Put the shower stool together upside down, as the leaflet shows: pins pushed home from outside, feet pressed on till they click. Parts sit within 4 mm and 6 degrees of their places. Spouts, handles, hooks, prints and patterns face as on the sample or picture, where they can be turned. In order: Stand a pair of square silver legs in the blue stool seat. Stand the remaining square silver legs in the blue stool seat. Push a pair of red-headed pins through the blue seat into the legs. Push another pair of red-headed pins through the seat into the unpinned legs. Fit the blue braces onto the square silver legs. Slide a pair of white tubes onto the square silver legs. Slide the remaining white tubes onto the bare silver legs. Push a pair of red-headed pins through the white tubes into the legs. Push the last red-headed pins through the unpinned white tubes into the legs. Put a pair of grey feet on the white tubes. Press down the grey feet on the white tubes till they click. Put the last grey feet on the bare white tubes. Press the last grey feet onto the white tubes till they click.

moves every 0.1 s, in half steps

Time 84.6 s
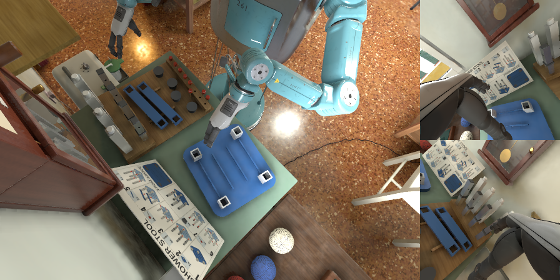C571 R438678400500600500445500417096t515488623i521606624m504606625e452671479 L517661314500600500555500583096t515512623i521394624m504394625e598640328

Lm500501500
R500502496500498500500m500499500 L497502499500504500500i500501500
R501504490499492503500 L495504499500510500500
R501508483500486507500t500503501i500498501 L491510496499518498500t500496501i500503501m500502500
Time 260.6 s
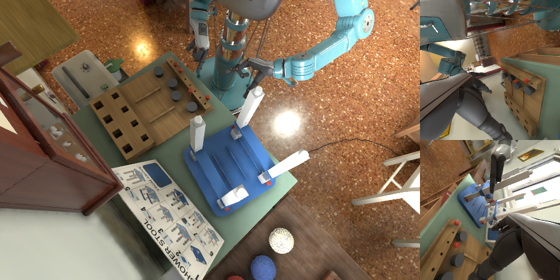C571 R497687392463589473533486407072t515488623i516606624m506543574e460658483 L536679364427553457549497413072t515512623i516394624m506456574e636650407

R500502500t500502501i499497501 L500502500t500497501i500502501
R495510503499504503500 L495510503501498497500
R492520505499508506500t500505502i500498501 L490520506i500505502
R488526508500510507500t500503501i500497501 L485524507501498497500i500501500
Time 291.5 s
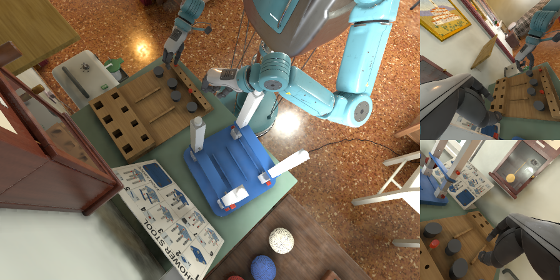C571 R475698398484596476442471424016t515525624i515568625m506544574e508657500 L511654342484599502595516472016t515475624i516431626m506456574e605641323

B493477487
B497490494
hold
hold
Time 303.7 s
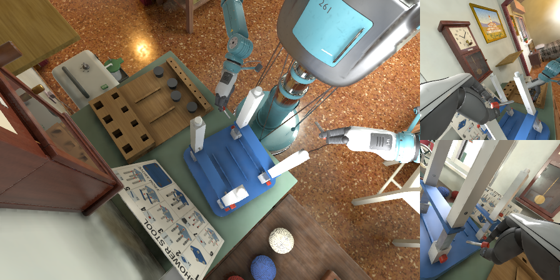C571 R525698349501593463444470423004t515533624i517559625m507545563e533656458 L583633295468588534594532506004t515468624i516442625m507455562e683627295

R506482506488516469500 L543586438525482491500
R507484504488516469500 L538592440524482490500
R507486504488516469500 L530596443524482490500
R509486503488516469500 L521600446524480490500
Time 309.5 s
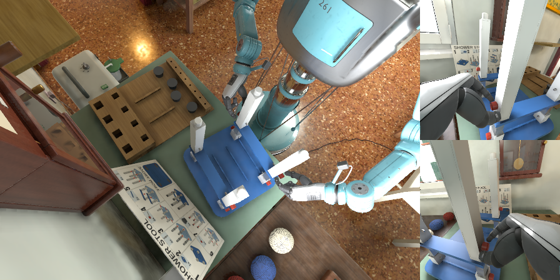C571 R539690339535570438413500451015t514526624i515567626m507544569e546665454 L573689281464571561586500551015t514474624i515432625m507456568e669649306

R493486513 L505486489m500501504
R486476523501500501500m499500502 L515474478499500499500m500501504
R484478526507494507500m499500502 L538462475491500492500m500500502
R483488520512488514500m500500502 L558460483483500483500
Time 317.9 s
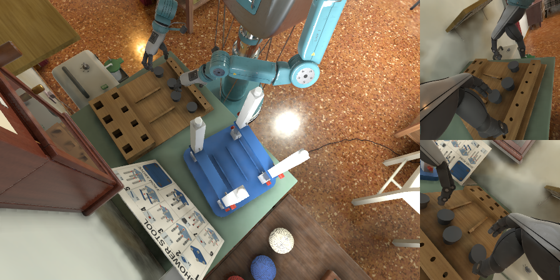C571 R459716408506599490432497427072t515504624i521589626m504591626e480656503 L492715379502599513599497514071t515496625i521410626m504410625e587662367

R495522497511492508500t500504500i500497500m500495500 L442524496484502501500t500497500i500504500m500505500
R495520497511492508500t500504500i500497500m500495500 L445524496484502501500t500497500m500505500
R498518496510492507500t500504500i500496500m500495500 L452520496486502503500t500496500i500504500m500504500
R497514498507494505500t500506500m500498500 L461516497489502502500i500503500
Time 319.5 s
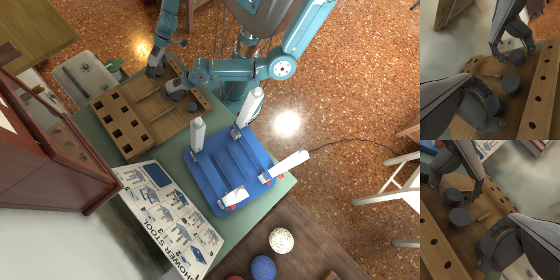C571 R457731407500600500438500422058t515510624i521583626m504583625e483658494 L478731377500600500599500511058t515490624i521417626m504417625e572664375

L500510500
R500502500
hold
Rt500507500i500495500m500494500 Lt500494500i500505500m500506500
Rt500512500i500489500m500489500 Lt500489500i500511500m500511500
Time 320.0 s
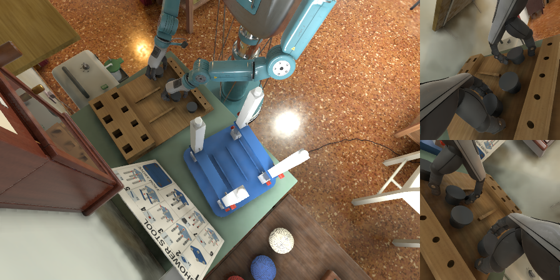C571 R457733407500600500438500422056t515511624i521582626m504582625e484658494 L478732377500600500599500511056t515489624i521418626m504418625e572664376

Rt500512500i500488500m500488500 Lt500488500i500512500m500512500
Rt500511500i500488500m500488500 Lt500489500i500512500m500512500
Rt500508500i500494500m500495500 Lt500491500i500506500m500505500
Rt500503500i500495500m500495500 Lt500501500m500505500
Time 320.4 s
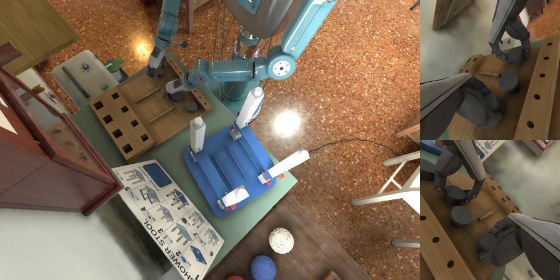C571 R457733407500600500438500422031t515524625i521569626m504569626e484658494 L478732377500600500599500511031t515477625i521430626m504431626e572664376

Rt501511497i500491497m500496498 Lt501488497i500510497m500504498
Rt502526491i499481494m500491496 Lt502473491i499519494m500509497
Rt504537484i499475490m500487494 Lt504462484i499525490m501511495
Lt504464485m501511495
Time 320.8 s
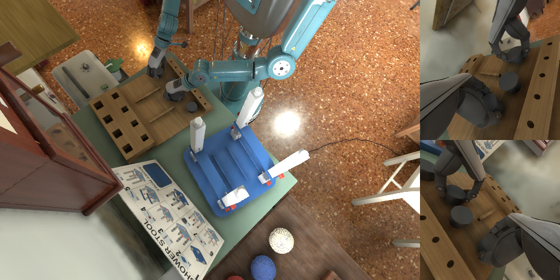C571 R457733407500600500438500422027t515526624i521568625m504568625e484658494 L478732377500600500599500511027t515474624i521432625m504432625e572664376

Rt504536485i499474490m501486495 Lt504464485i499527490m501514495
hold
Rt503535486 Li497526490
Rt503533487i501475491 Lt504467487i496524491m500514495
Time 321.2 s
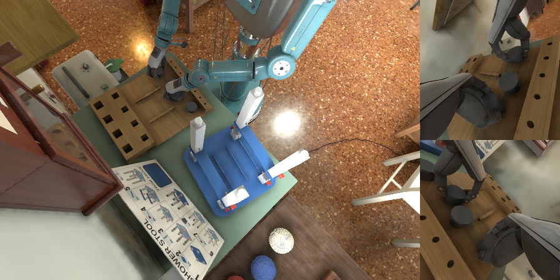C571 R457733407500600500438500422026t516526624i519568625m503568625e484658494 L478732377500600500599500511026t515474624i523433625m505432625e572664376

Rt502530489i501477493m501488496 Lt504470489i497522492m500513495
Rt502528490i500479493 Lt503472490i499521493m500511496
Rt502527490i498480493m500489496 Lt503474491i499519494
R501500498t502524492i498482494 Lt503475492m501510496
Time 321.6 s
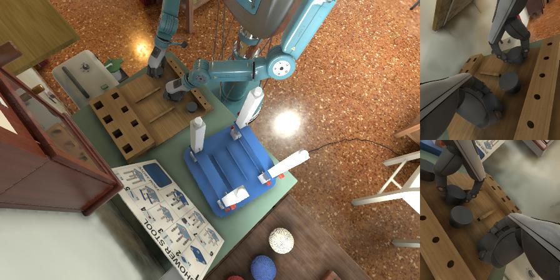C571 R457733407500600500438500422026t515526624i522567625m504568625e484658494 L478732377500600500599500511026t515474624i522433625m503432625e572664376

Rt502523493m501490497 Lt503476492i499518494
Ri499483495 Lt503476493
Lt503476492
Lt503473490i498520493m500511496
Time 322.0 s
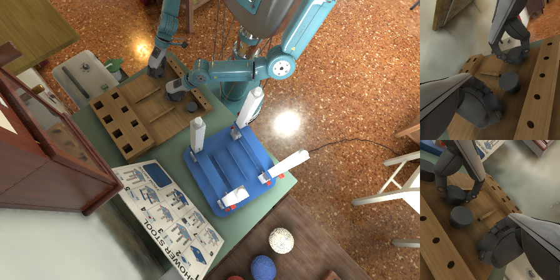C571 R458733407500600500438500422027t515525624i521567625m504568625e484658494 L478732377500600500599500511027t516475624i522433625m504432625e572664376

Rt502526492i499482494m500490496 Lt503471490i498521493
R498496499t502528491i499481494m500489496 L500496500t503468488i498523492m501512495
R500480500e485492507 L500480500
R500460500t503528490i499480493 L501460498
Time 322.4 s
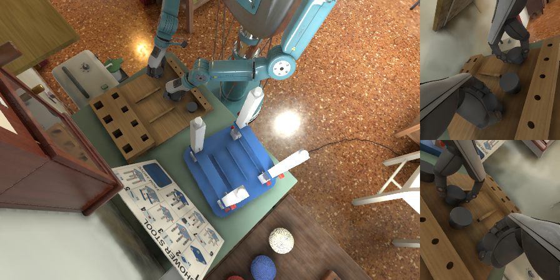C571 R457731407500600500438500422027t515526624i521567625m504568625e483657494 L478731377500600500599500511026t516474624i521433625m504433625e572664375

R499442497500498500500 L502434497501504503500
R499430492500496500500i499481493 L506414495501508506500
R496422488500496500500 L512400486501508506500
R495420482500496500500 L517392483502508504500t503469489i499522492m500512496
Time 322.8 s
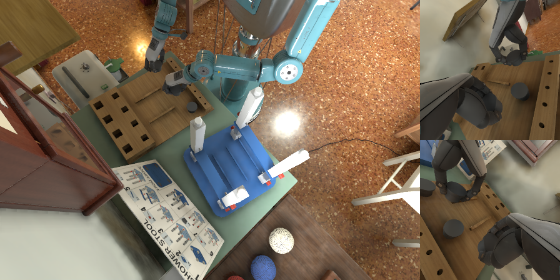C571 R457717406500600500439500421026t515526624i522567625m504568625e478654497 L479714376497600500600503507026t516474624i521433625m504433625e577662369

R496420478500496500500 L519388479500506503500
R497422476 L522390479500506503500
R498422474500496500500e475472480 L522390476500506503500t503471490i498521493
R497422473e474468477 L523390474501506503500
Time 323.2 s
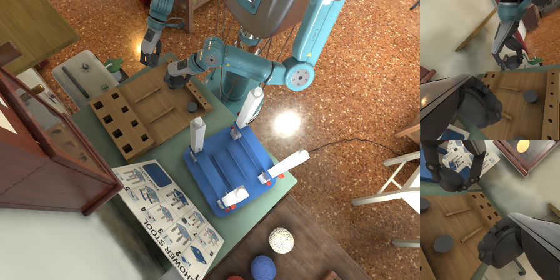C571 R456700401500600500441499419026t515526624i522567625m504568625e473649494 L484691372494600500600506503026t516474624i521433625m504433625e581656359

R495424475500496500500 L522390472
R496424475 L522390472500504500500t503472490i499520493m501511496
R497424476500498500500 L521390470500504500500t503473491
R497424476500498500500 L518392471500504500500m501510496
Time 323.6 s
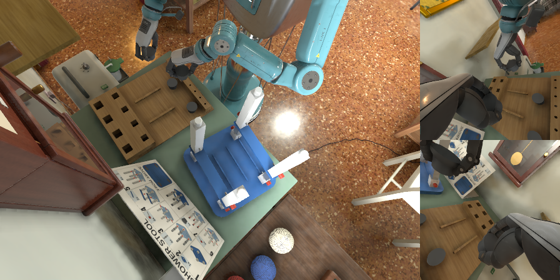C571 R456685396500600500443499418026t515526624i522567625m504568625e469643489 L488667366493600500600507500027t516475624i520433625m503433625e581648350

R496426481500496500500 L515398471500504500500t502472491
R497434483 L514408473499504502500
R498450489499498502500 L509430480
R500466493499498502500 L505454486
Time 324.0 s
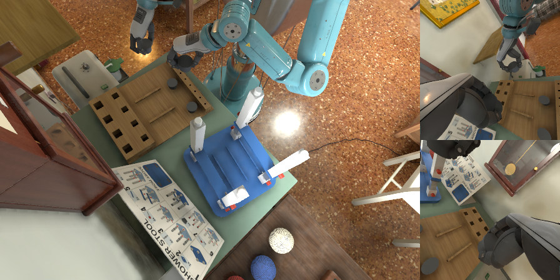C571 R455671392499600499445499417026t515526624i522567625m504568625e467638485 L491649360492600500600508497027t516475624i520433625m503433625e579640344

R499482497 L503476492
hold
hold
hold
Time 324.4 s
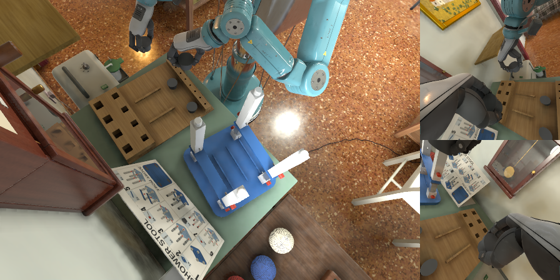C571 R455669392499600499445498416026t515526624i522567625m504568625e466637484 L492645359492600500600508497027t516475624i520433625m503433625e578638343

B501504503
B503515512
B505530525
B506543536
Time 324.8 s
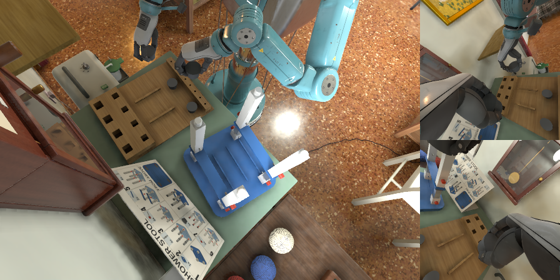C571 R462669379499600498449498414026t515526624i522567625m504568625e468637475 L500645348493600499600507503027t516475624i520433625m503433625e585638338

L504502491 B508552543
B508556546
B508554544
B507546538
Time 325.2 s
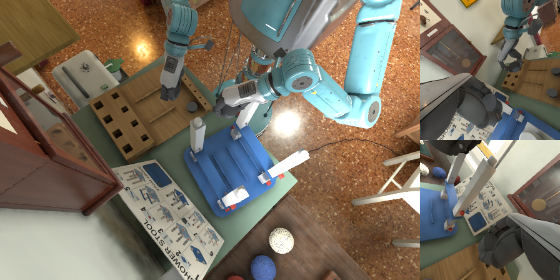C571 R485669343499600499462499408026t515526624i522567625m504568625e477637440 L526646318492600499598508516027t516475624i520433625m503433625e611638320

B505534529
R497500506499500499500 B503519517
hold
R494500505t504528490i498480493m501488495 Lt502471490i500521493m501511496
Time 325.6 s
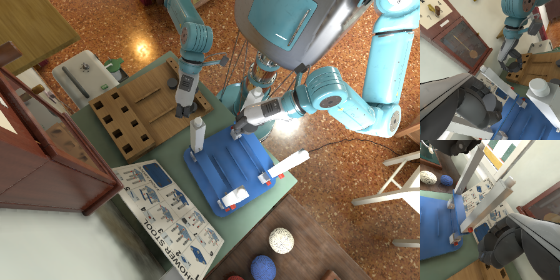C571 R493669333499600499466499406026t515526624i522567625m504568625e483637425 L535646309492600498598508520027t516475624i520433625m503433625e623638313

hold
hold
hold
Rt503530490i499479493
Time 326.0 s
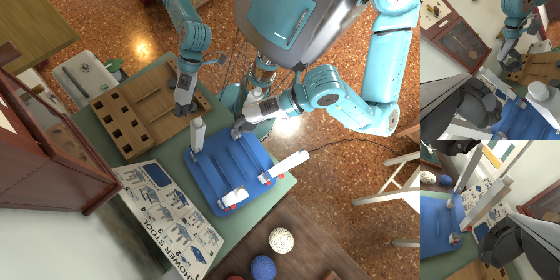C571 R492669333500600499466498406027t516526624i521567625m504567625e482637426 L535646310492600498598508520026t515475624i522433625m504433625e623638314

hold
hold
Lt502472491i498520494
Rt503528490i499480493m500489496
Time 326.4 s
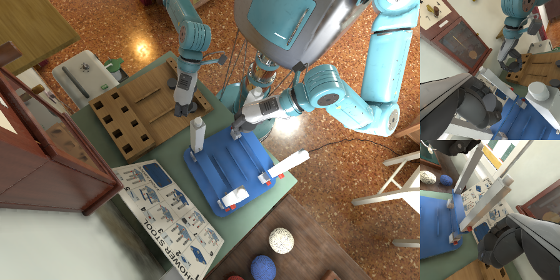C571 R492669333500600498466498406027t516526624i521567625m504567625e482637426 L535646310492600498598508520027t515475624i522433625m504433625e623638314

R500498500
R500486497t502527491 L498496489t502473491i499519493
R500468492 L496492474t502474492i499518494m501510496
R501448486497498500500 L492484456500498500500t502475492
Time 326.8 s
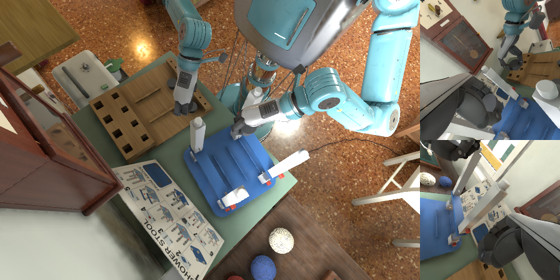C571 R492664332500600498466498406027t516526624i521567625m504567625e482636425 L534644306493600498598508520027t515475624i522433625m504433625e622637313

R501430483497496500500 L490476444
R502416482497496500500 L488470436500498500500
R504406478499496501500 L485464427t503474492
R506404473499496501500 L486462419499498499500
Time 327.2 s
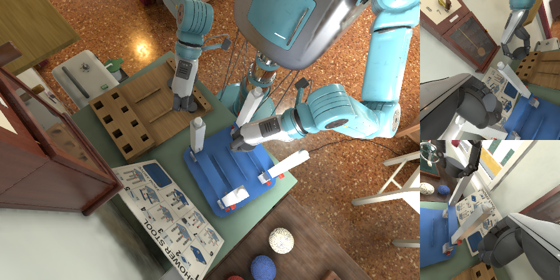C571 R493646328499600496468496405027t516526624i521567625m504567625e481628419 L532638292493600498597507521027t515475624i522433625m504433625e618632310

R510404467497496500500 L485460414499496499500
R516418456497494500500 L485464411499496499500
R523436447497494500500 L488470409499496499500
R529464439499494501500 L490484415499496499500
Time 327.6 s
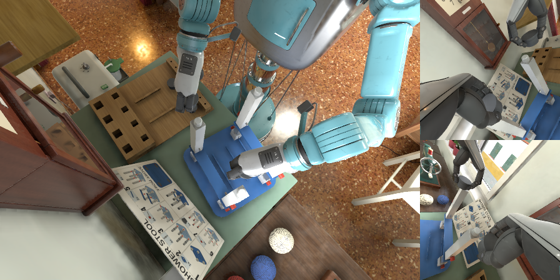C571 R496631318500600495472495404027t516526624i521567625m504567625e485616409 L529631273495600498597506524027t515475624i522433625m504433625e610623307

R531490439e535460458 L492496426500496500500
R528508450499498501500e523464471 L494506449499496501500
R517512465497498500500e512474484 L497508467497496500500
R508508482e505486493 L498504486
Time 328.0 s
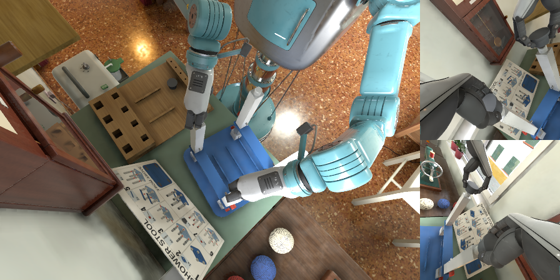C571 R501632309499600494474494404027t516526624i521567625m504567625e491609402 L528632263495600498596506526027t515475624i522433625m504433625e605618306

L499500496
hold
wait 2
Rt501527491m501489496
R500500503
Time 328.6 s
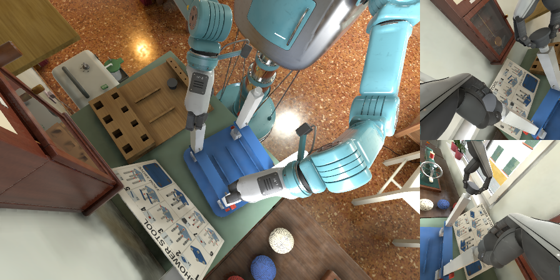C571 R501632308499600494474494404027t516526624i521567625m504567625e491608402 L528632263495600497596506526027t515475624i522433625m504433625e605618306

hold
hold
hold
R500508500501500499500 L500508500t504474492
R499516499e499500501 L500516500501502499500
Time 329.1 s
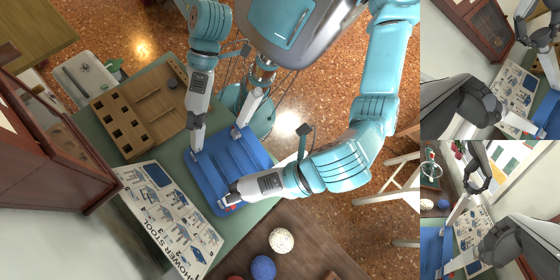C571 R501633309500600494474494404027t515526624i521567625m504567625e490609402 L528632263495600498596506526027t515475624i522433625m504433625e605618306

R501520499e496498504 L500520500
R500518500e493496504 L499520501
R500518500e493498504 L499518501
R499516501e494500503 L500516500
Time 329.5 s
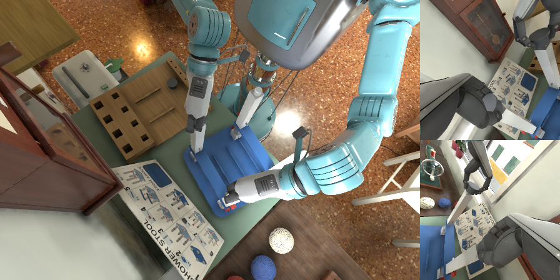C571 R502637308500600495474495404027t515526624i521567625m504567625e489608403 L528637263495600498597505526027t516475624i522433625m504433625e605620306

R500510500e499500501 Lt503473491i499519493
R500504500 L500504500
hold
hold
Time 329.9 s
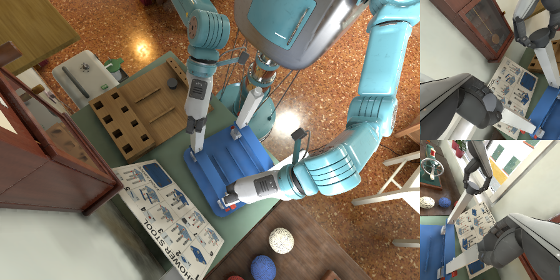C571 R501638308500600494474495404027t515526624i521567625m504567625e489608403 L528638263495600498597505526027t516475624i522434625m504433625e606621307

Lt503471490i498520493m500511496
R500500500 L500500500
R500502500 L500502500
R500504500t501514496i499490497m500494498 L500504500t502485496i499510497m501506498
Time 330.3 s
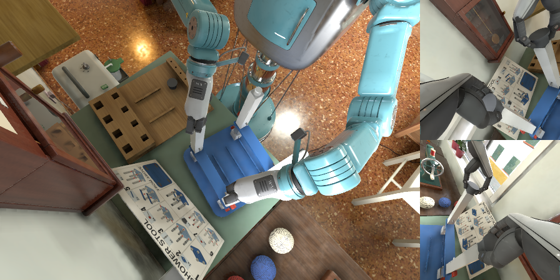C571 R501638308500600494474495404027t515526624i521567625m504567625e489608403 L528638263495600498597505526026t516475624i522434625m504433625e606621307

Rt501500500i500499500m500499500 Lt500501500i501500500m501500500
Rt500499500i500501500m500501500 Li500499500m500499500
Rt500499500i500502500m500502500 Lt500501500i500499500m500498500
Rt500499500i500502500m500503500 Lt500501500i500498500m500498500
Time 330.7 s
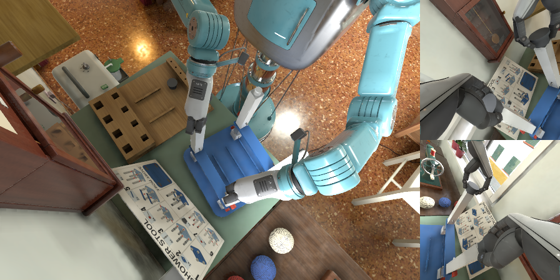C571 R501638308500600494474495404031t516523624i521569625m504569625e489609403 L528638263495600498597505526031t516477624i522432625m504431625e606621307

Rt500498500i500503500m500503500 Lt500502500i500498500m500497500
Rt500492500i500509500m500508500 Lt500508500i500491500m500492500
Rt499488500i500513500m500512500 Lt500512500i499487500m500487500
Ri500510500 Lt499509500
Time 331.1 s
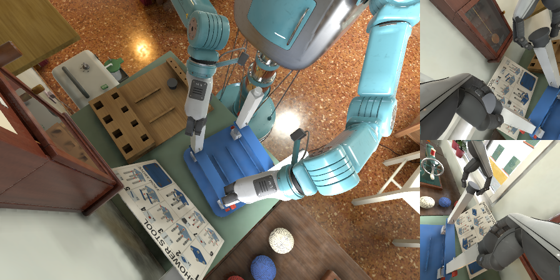C571 R501639308500600495474495404046t515516624i521577626m504577625e489609403 L528638263495600498597505526046t516484624i522423626m504423625e606621307

hold
hold
hold
R500492500503500500500 L500490500501500499500
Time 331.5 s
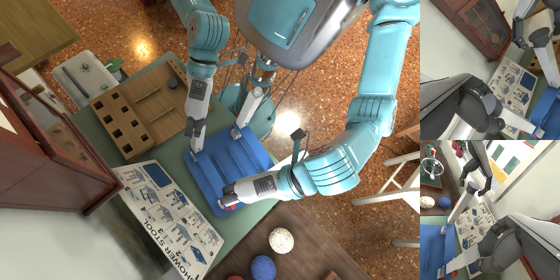C571 R501639308500600495474495404057t515511624i521582626m504583625e489609403 L528638263495600498597505526056t515489624i521418625m504417625e606621307

R500478500506500500500e502468493 L500476500502500496500
R501462501507500499500e500450492 L503464500502500493500
R501454507507500499500e496444498 L510456502502500493500
R505462520506500500500e487460509 L521462505
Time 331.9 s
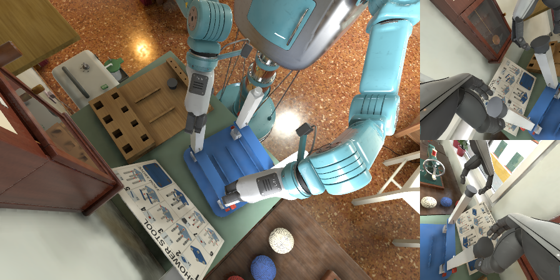C571 R502631310500600499474499403057t515510624i521582626m504583625e489600402 L529631264499600500597501526057t515489624i521418625m504417625e603616306

R508478536 L535476509
R512496537 L538496512501500499500
R508512530 L529512509
R505520517 L518520505
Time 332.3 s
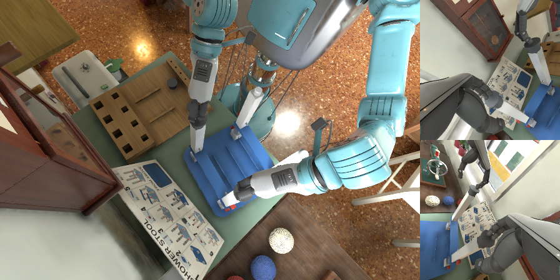C571 R504631317500600500474500403057t515510624i521582626m504583625e484599406 L536630266500600500597500526057t515489624i521418625m504417625e609617305

R501522507 L508522500
R500522503 L501522499
R499530501 L500526500
R497536500 L499534499
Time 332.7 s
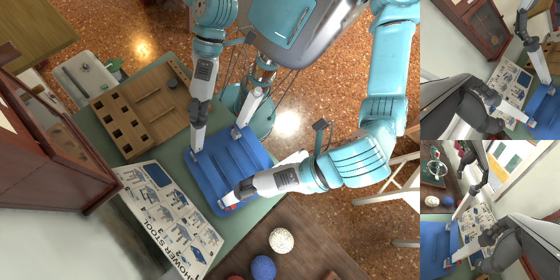C571 R504632317499600497474497403058t515510624i521583625m504583625e483601407 L536632266497600499597503526057t515489624i521418625m504417625e611619305

R496544498 L497540497
R496546498 L499542496
L499542496
hold
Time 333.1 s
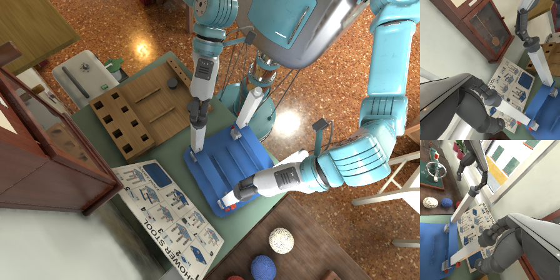C571 R504632317499600494474494404058t515510624i521583625m504583624e482602408 L536632266495600498596505526057t515489624i521418625m504417624e612621306

Li500499501m501500502
Rm501499502
R496540498 L499538496
R496526498 L499524496
R497506497 L499504496
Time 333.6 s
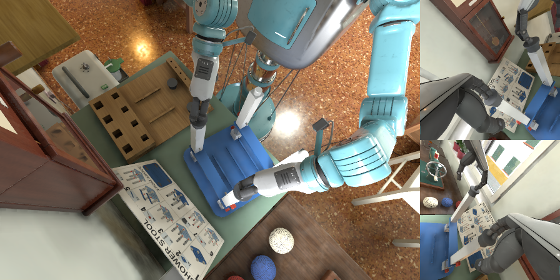C571 R504632317499600495474495404058t515510624i521583625m504584625e482602408 L536632266495600498596505526057t515489624i521417626m504417625e612621305

R496478498512498495500 L499478496
R497458508509494495500m500499502 L500454506499502493500i500499500m500501501
R499464544502488493500m500499500e472486528 L508456539494506497500
R499496579499482490500m499500499e444514564 L518480573492508500500t500501500m500500499
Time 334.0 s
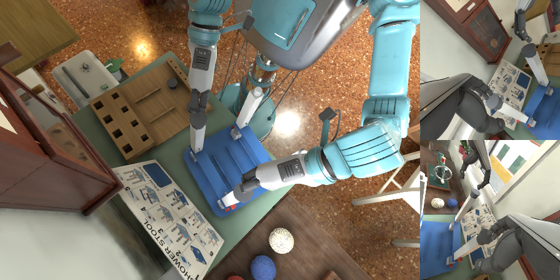C571 R504626323503600499480499402057t515510624i521583626m505582626e481599409 L537625271499600497597501523057t515489624i521416626m504418626e611617304

R498534593499482490500 L521508592493508501500m500499499
R498562588500484492500m500501499 L519524596494508500500
R498584572502488493500 L522532593497508500500i500501500
R496596558503490494500 L521532589499508499500
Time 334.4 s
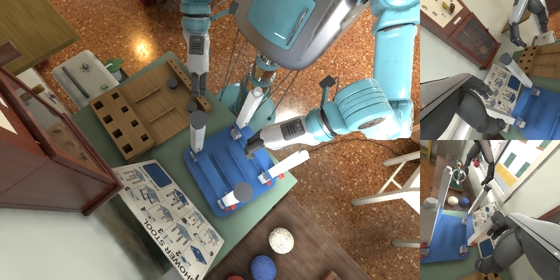C571 R503640339508600499490500400057t515510624i521583626m504583625e470609426 L542629290499600492598503518058t515490624i521417626m504417625e621625307

R494598535503492497500 L517526579499508499500
R492592512503494497500 L514520563499506499500
R493572498503496497500 L511512542500504500500
R495548491 L507508523500504500500
